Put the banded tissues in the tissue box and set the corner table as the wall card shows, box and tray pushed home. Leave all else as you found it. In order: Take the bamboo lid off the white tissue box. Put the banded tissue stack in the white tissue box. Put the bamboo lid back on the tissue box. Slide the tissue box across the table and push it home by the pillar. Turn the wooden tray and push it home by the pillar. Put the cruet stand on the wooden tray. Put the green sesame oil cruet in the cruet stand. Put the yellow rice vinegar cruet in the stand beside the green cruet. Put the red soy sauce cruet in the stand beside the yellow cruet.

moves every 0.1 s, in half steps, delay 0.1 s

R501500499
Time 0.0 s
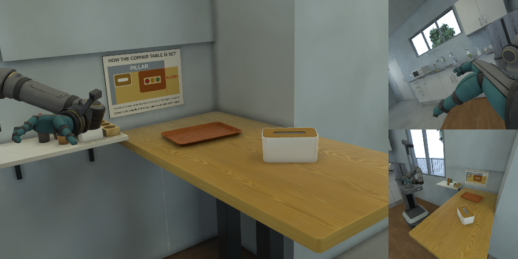C515 R430550434532521408412470463081t513490603i518589604m503590605e363524486

R501494499
R501480499e500482500
R500462497e500462500
R500450497e500448500
R500452497e501448501
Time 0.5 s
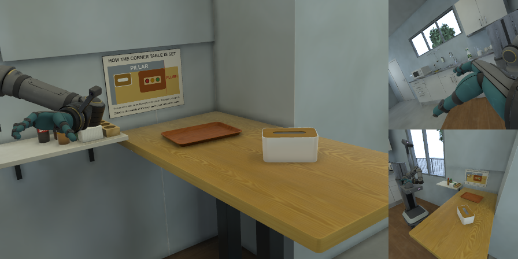C515 R430547434532521408412470463081t513490603i518589604m503590605e363522485

R500464500e500462500
hold
hold
hold
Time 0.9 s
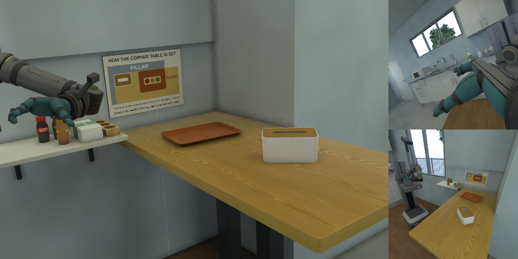C515 R430540434532521408412470463081t513490603i518589604m503590605e363515486

R500498497500494506500t500502501i500498501m500498500
R500498497501486510500t500507501i500493501m500492500
R499498496501476518500t500511501i500489501m500488500
R500500494501470524500t500512500i500488500m500488500
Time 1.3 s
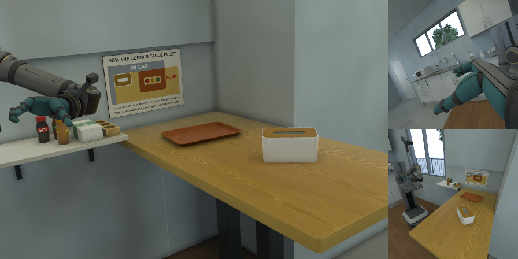C515 R430540434536522409415467459077t513494604i518584606m503585605e362514485

R500502492499464531500t500512500i500489500m500488500
R503504489499458534500t500512500i500489500m500488500
R506506486499454537500t500503500i500493500
R509508483498454538500t500512499i500494499m500497499
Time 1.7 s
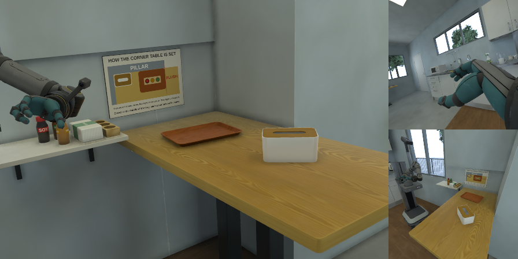C515 R430541433550529419433453442048t513509605i518569606m503569605e355507484

R512512480495454538500t500502500i500498500m500498500e458460471
R515516478493454537500t500504500i500497500m500497500
R516520476492454538500t501510498i500492499m500495499
R519522474492454538500t502526493i500482496m500491498
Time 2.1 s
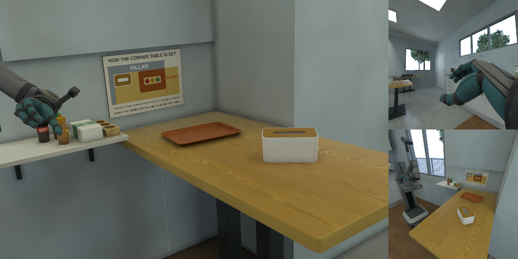C515 R433543430563540433463440429039t513514604i518565605m504565605e347500478

R523526472491454537500t500502500i500498500m500499500
R526528472489454535500t499491502i500506501m500502501
R529534470488456536500i500510502
R532536470488456536500
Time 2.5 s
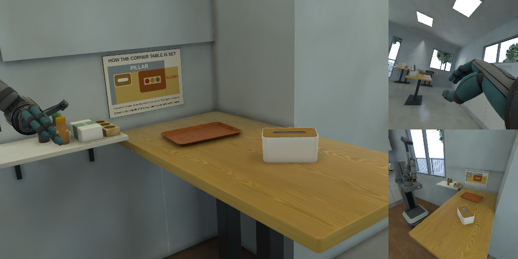C515 R437548426569551448497431428029t513520604i518561605m503563605e344494471

R536542468488456536500
R540546470488454536500
R542552469486454538500
R545556469486454538500
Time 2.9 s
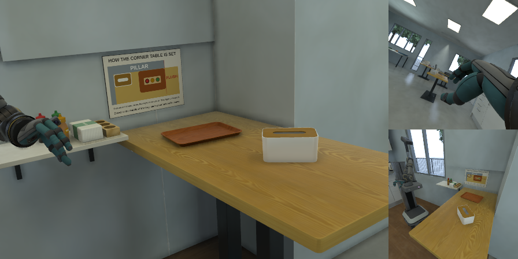C515 R443556421569562462530428437036t512515604i518564605m503564605e345492467

R549562467486456538500
R553566469485456536500
R553566469486460532500
R550562472489466529500
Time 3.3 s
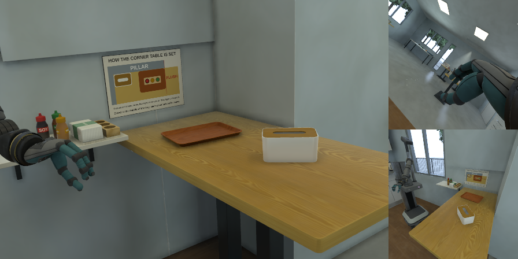C515 R451567416562574473560434456036t512515604i518564605m503564605e355494466

R542552477492474524500
R532540481494480517500
R520522489497488508500
hold
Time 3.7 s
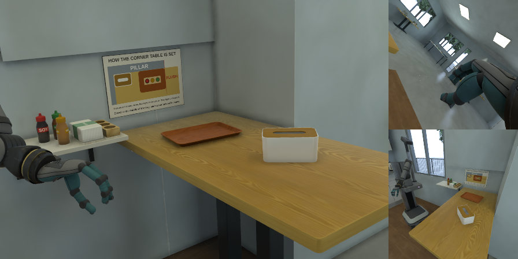C515 R457576412555581478574441469036t512515604i518564605m503564605e366498462

R504502499
hold
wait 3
B501500500
B505502501
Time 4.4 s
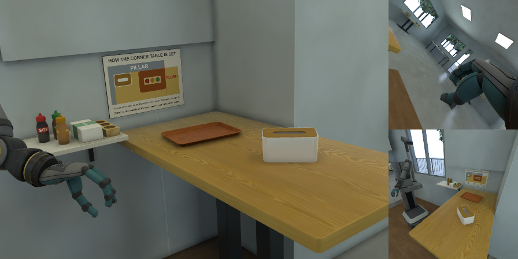C515 R458577412555581479575441470036t512515604i518564605m503564605e368499461

B512504502
R501500501 B519507503
B526509504
B532512506
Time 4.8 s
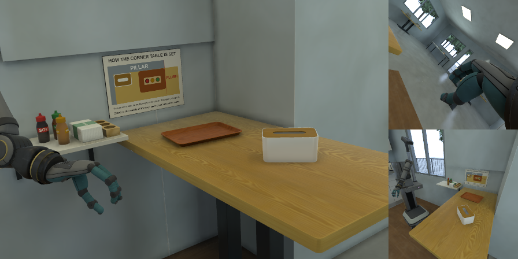C515 R461577415555581479575441470036t512515604i518564605m503564605e371499464

B538514507
B543516508
B549518508
B554520509
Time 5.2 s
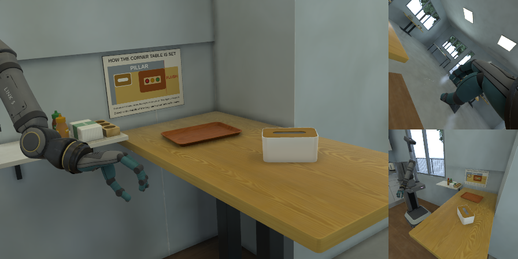C515 R473576428555581480576441472036t512515604i518564605m503564605e381499475

B558522510
B562523511
B565525511
B569526512
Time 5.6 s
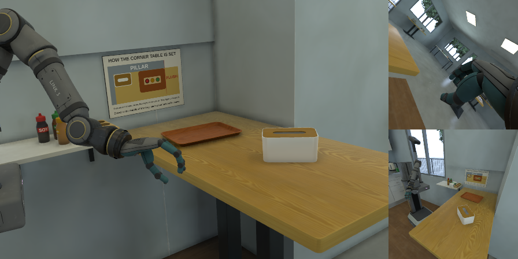C515 R490577449556581481576441474036t512515604i518564605m503564605e398499493

B571527512
B573527513
B574527513
B575528513
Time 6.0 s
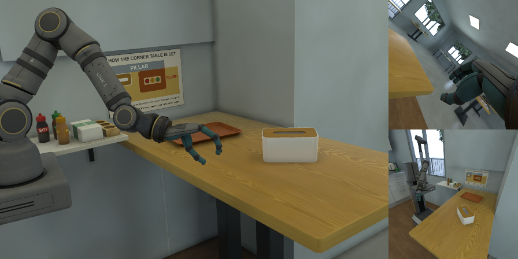C515 R512577475556581483577441476036t512515604i518564605m503564605e418499516

B575528513
B574528513
B573527513
B571526512
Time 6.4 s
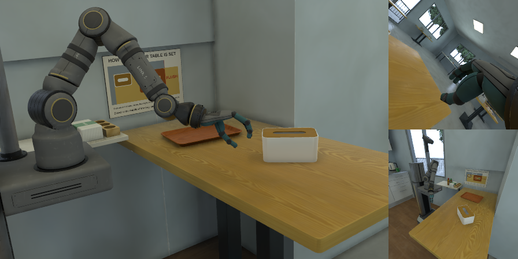C515 R534577504557581485578441479036t512515604i518564605m503564605e438499541

B568526512
B565525511
B562523511
B559521510
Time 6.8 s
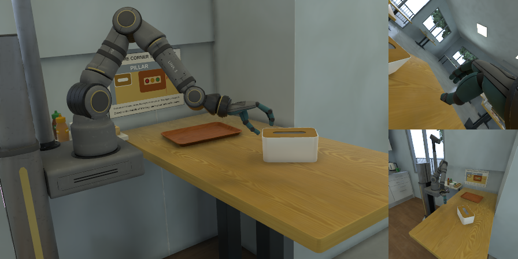C515 R553577531557581487579441482036t512515604i518564605m503564605e456499565

B554520509
B549518508
B543516508
B538514507
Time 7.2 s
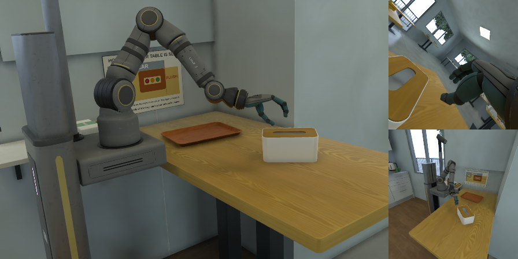C515 R567577553558581488579441484036t512515604i518564605m503564605e470499585

B532512506
B525509504
B519507503
B512504502
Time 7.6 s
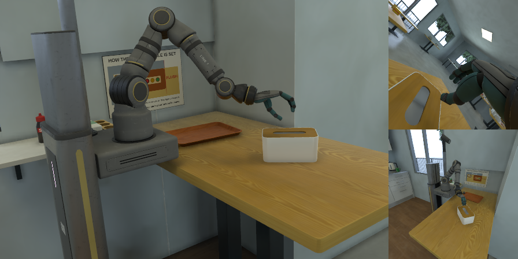C515 R576577567558581489580441485036t512515604i518564605m503564605e478499597

hold
hold
hold
hold
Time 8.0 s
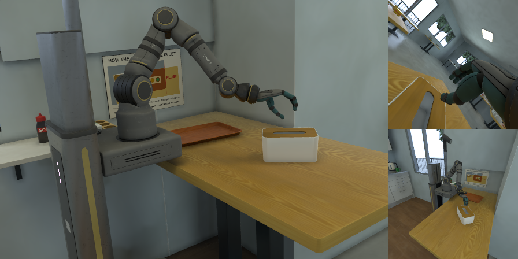C515 R578577570558581490580441485036t512515604i518564605m503564605e480499599

hold
R514508498499500496500
R528518495499500490500
R551534493496500482500
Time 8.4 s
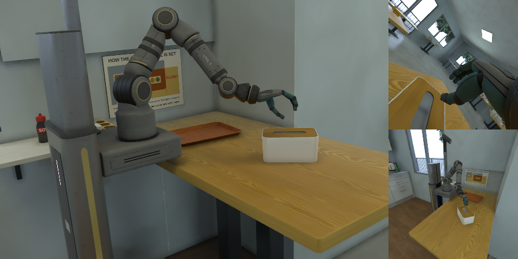C515 R579577569559580490579440486036t512515604i518564605m503564605e480499599

R562548490496498479500
R558560492495498480500
R545566493498498486500
R531564495
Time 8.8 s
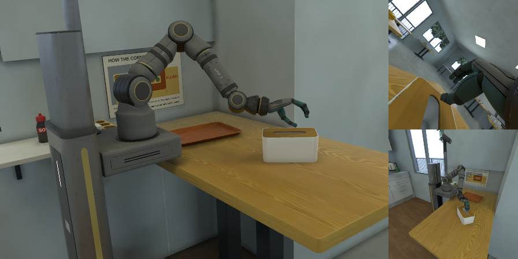C515 R589585568568573488572431488036t512515604i518564605m503564605e491511604

R526556495
R528540495
R534526492
R537516492
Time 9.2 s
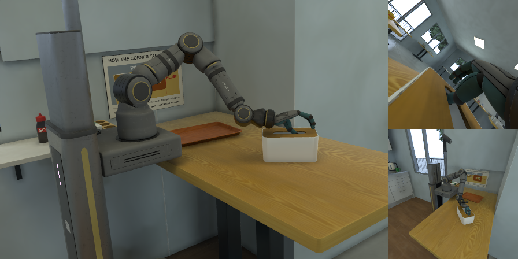C515 R594594567569571488570430488036t512515604i518564605m503564605e499522605

R533512494
R521506496
hold
R503500500
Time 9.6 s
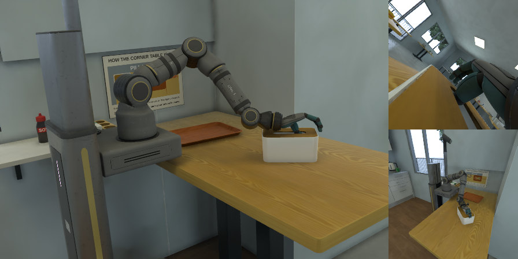C515 R599596566569571488570430488036t512515604i518564605m503564605e502526603

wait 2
Rt500503500i500497500m500498500
Rt500509500i500492500m500492500
Rt500512500i500488500m500488500
Rt500511500i500489500m500488500
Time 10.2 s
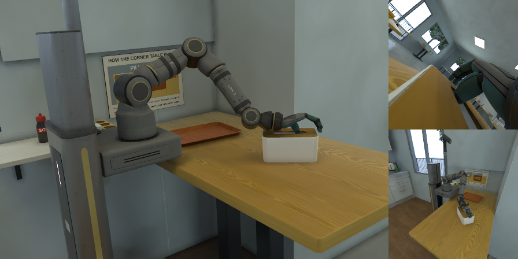C515 R599596566569571488570430488026t513520605i518559605m503559605e502526603

Rt501509497i500494498m500498499
Rt503522491i499487494m500495496
Rt504533482i499478489m500490494
Rt504531482i499476488m501488494
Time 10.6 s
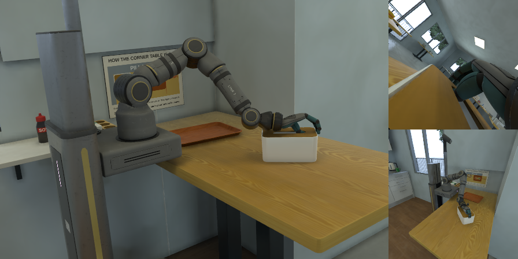C515 R599596566569571488570430488008t514532602i517552604m503553604e502526603

Rt504525486i500476488m501488495
R501498499501500507500t503522489i501475488
R501498499502500514500t502521489m500488495
R503498497504500521500i499476488
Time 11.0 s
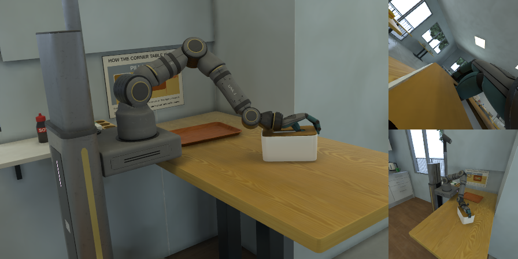C515 R599596566568572489571431488002t514536600i517551604m504551604e502526603

R503498497505500526500
R503498500504500524500t502522488i499479489
R503496500504500521500t502521489i499481490m500492496
Rt501519490i499482491
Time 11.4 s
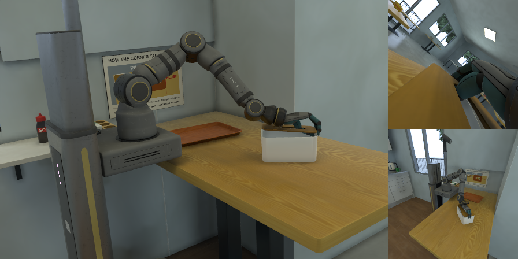C515 R599596566557582490580442486001t514535601i518548604m504550603e501521600

R501498499501500507500t501518491i499483492
Rt501519491i499482491m500491496
Rt501520491i499481491m500490496
hold
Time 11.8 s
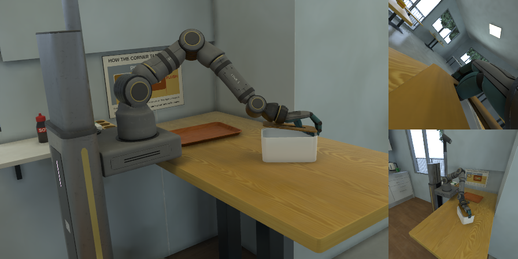C515 R599596566553584491583446486001t513535601i518548603m503549603e501518599

Rt501515493i498486494m501493497
R500496500500500497500t500506498i499495498m501498499
R499492499499500493500t500500499i500501500m500501500
R497488500498500483500t500499499i501501499m500502499
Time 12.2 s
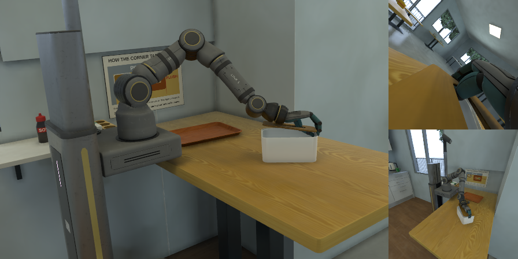C515 R599596566554584491583445486003t513534602i518549604m503549604e501518599

R496486501496500476500t500499499i500502499m500502499
R494486500495500472500t500498500i500502500m500502500
R493484501494500470500t500494501i500505501m500505501e499528528
R492486500495500472500t500490502i500507501m500506501e501530527
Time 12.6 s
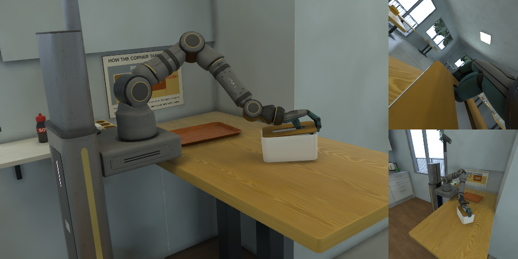C515 R599593566565576489575435487008t513531602i518552604m503552604e500521601

R489486503494500473500t500491502i500507501e501530524
R490488501495502477500i500503501m500502501
R490492501496502482500m500501501
Rt500499501
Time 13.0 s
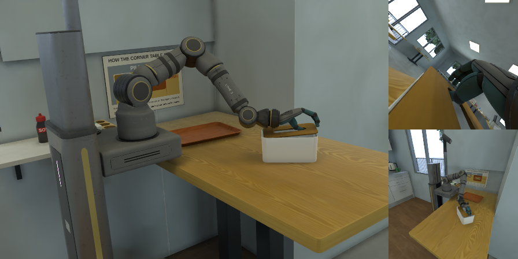C515 R597591567575565487564424489024t513522604i518558605m503558605e500525605

R497498500
hold
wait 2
Rt500503500i500497500m500497500
Rt500506500i500495500m500495500
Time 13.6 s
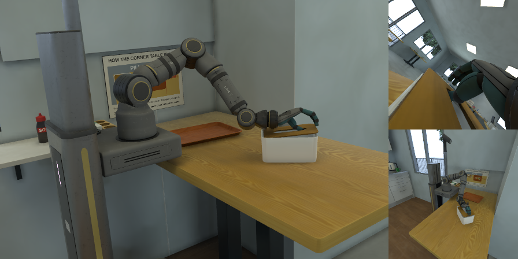C515 R597590567577562486561422489025t513521605i518558605m503558605e500526606

Ri500495500m500495500
Rt500505500i500495500m500495500
Rt500505500i500495500m500495500
Rt500500499i500494500m500499500
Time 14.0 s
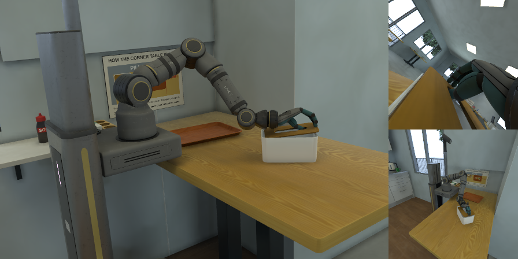C515 R597590567577562486561422489014t513525605i518552606m503552606e500526606

Rt500504499i499498499m500499499
Rt500510497i499495498m500498499
Rt501517495i499493497m500495498
Rt501516495i500491497
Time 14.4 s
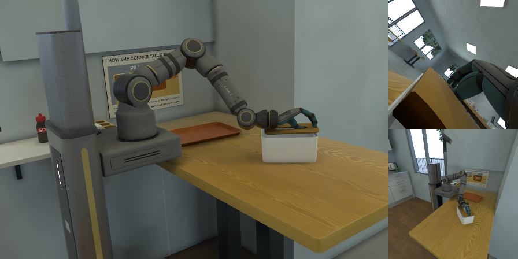C515 R597590567577562486561422489009t513529604i517549605m503550605e500526606

R500498500i500491497m501494498
R500486500
R500470497i499492497
R497456489
R496450479
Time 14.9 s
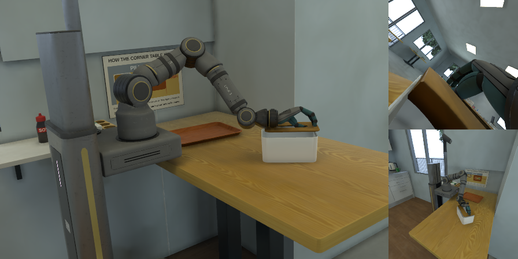C515 R597589567577562486561421489007t513529604i518548605m504550605e500525606

R495452474
R496460473
R496476482
hold
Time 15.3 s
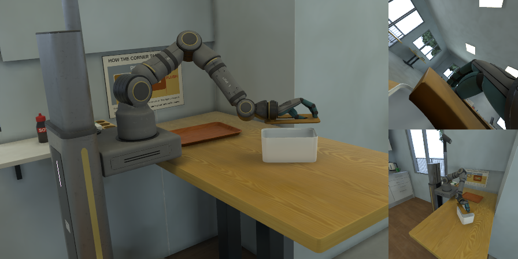C515 R596581563577562487561421489007t513529604i517547605m504550605e498519604

hold
hold
R495502513501496501500
R488506528501492501500
R476512553503486500500
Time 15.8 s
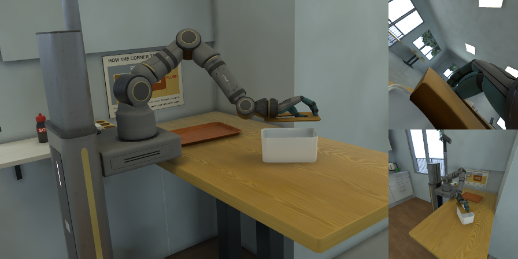C515 R596579562577562487561421489007t513529604i517547605m504550605e498518603

R467518576503484500500i500493497m500494497
R458520598503482500500
R452522612501482501500e462494541
R449520620501482501500
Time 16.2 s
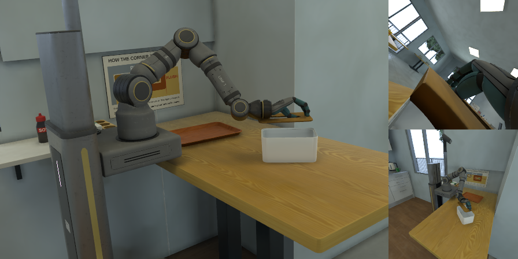C515 R591582574579562495561421494007t513529604i518547604m504549605e495517606

R447520622501482501500
R446520623501482501500
R446518623501480501500
R447518625501480501500
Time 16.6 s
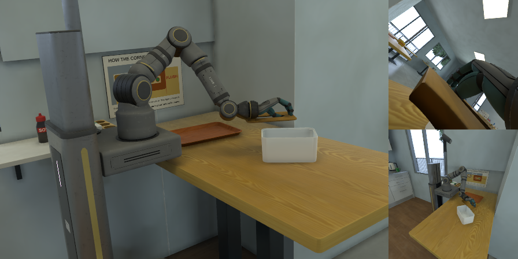C515 R582586595579562503562421499007t513529604i518547604m504549605e487516613

R447516622501480501500
R447516622500480500500
R447514622500480503500e454502527
R447514625500480503500
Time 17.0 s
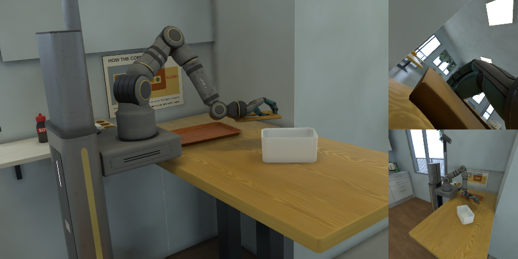C515 R572589616578562512562421506007t513529604i518547604m504549605e480515618

R447516625500480503500
R446516623499480501500
R447518622499480501500
R449520620499478501500
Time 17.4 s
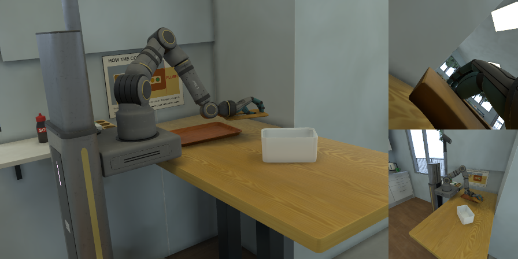C515 R563591638575562521561422513007t513529604i518547604m504549605e472516623

R449524618500476503500
R453530608497476503500
R460536591497478503500
R473542564497482503500t502515495i499494498
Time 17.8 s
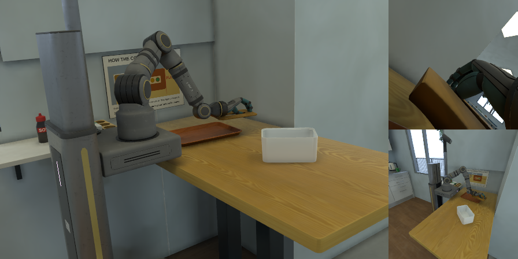C515 R554596658572563530559422522007t513529604i518547604m504549605e468519626

R485544536499486501500
R495544515
R498540504
R500536500501498501500
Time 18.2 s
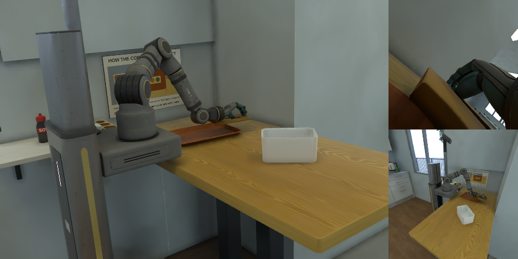C515 R550603667569564535557423528007t513529604i517547605m504550605e468525630

R500532497
R500524497
hold
R501502499
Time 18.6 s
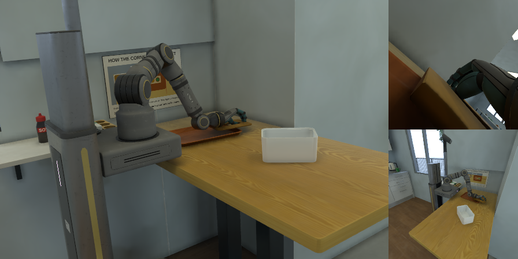C515 R550609667568564536557423528007t513529604i517547605m504550605e470530631

hold
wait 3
R501496499
hold
hold
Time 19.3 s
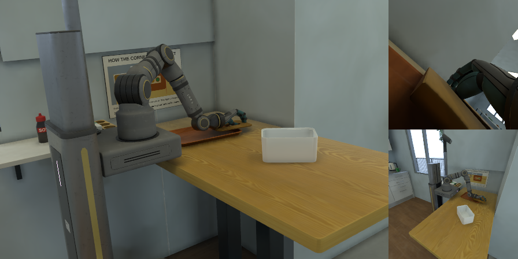C515 R550609667568564536557423528007t513529604i517547605m504550605e470531631

hold
Rt501511496i500496498m500495498
Rt500504499i500499499m500498499
Rt500499500i500501500m500501500
Rt500499500i500501500m500502500
Rt500498500i500502500m500503500
Rt500498500i500503500m500503500
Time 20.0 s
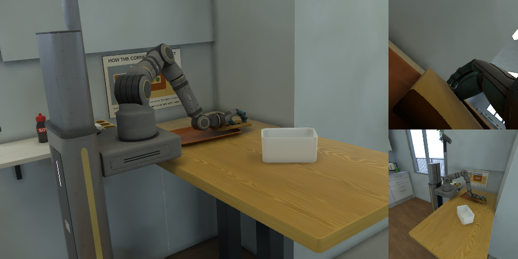C515 R550609667568564536557423528011t513527604i517549604m504551604e470530631

Rt500495499i500507500m500506500
Rt500492500i500512501m500508501
Ri500510501
Rt500496500i500505500
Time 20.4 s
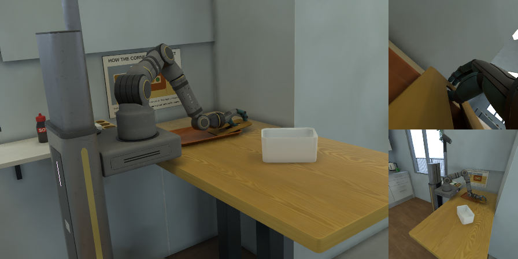C515 R550609667568564536557423528025t513520604i517558605m504558605e470530631

hold
Rt500498500
hold
R503496500497498503500t500497501
R504490502494498506500
R501486499496498507500t500497501i500500501
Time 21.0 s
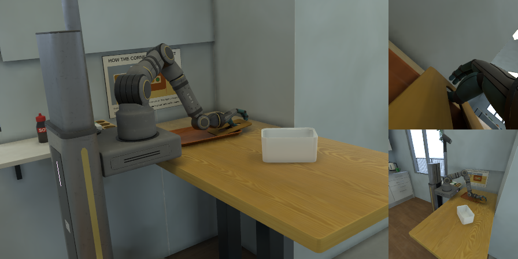C515 R550609667568564536558424528029t512519604i517561605m504560605e470530631

R494486494496498507500t501500500
R485482490496498507500t500501500
R480474488494500508500
R478452488493500513500
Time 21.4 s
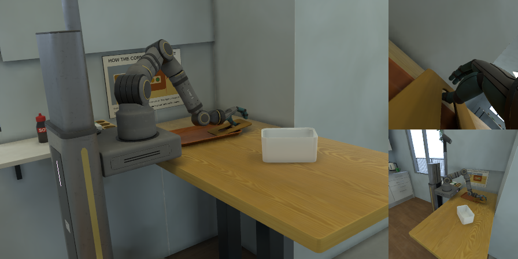C515 R549607667565568535560427532031t513517605i517561606m504560605e469525629

R478434488491496517500
R472424494488482514500
R462428498484464507500
R446442507482452501500
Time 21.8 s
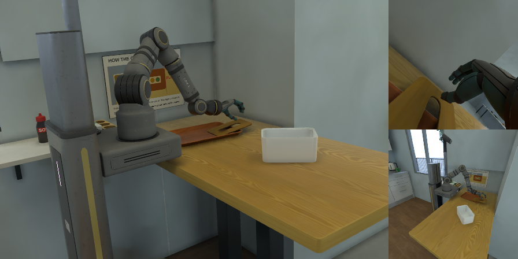C515 R545598665558575533565434537030t513518605i517561606m504560605e466513623

R435452513482446498500
R423464518482444498500e484450452
R417470521483442497500e486458453
R412474520483442497500e486462456
